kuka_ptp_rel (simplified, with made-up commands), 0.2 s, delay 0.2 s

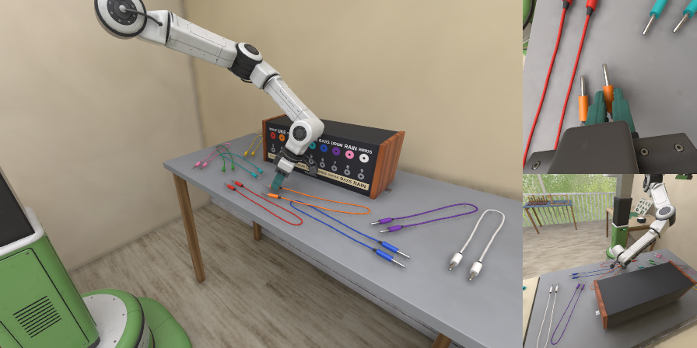R joints 17 73 125 66 -95 -75 164, 597 -306 870, -15 39 -91, 94 35 0, 12. Torso joints 601. Base. Camera 4 -770 1289, 67 60 -45, 66 -75 -3

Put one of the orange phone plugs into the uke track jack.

PTP_REL {A1 -3.98, A2 0.99, A3 -1.31, A4 3.18, A5 -3.52, A6 1.43, A7 -12.07}
GRIP(0.1)
